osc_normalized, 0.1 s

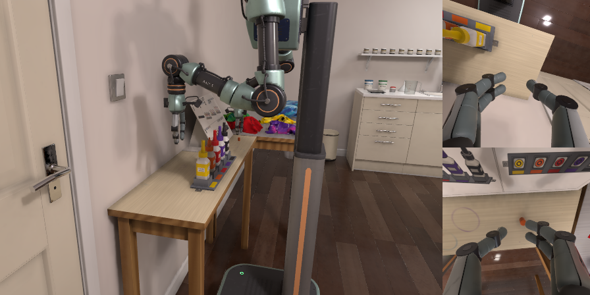R 278 -594 65, 0 -7 -100, 0 -100 7, 30, tips 0 -24 146, 12 23 146, -12 23 146. L 328 252 234, 0 0 -100, -22 98 0, 34, tips 0 26 145, 12 -25 146, -12 -25 146. Base. Camera -63 1238 513, 23 -93 -28, -97 -24 2

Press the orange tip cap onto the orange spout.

[-0.008, -0.031, -0.010, 0.000, 0.000, 0.000, 0.53, 0.000, 0.000, 0.000, 0.000, 0.000, 0.000, 0.000, 0.000, 0.000, 0.000, 0.000, 0.000, 0.000, 0.000, 0.000, 0.46, 0.000, 0.000, 0.000, 0.000, 0.000, 0.000, 0.000, 0.000, 0.000, 0.000, 0.000, 0.000]
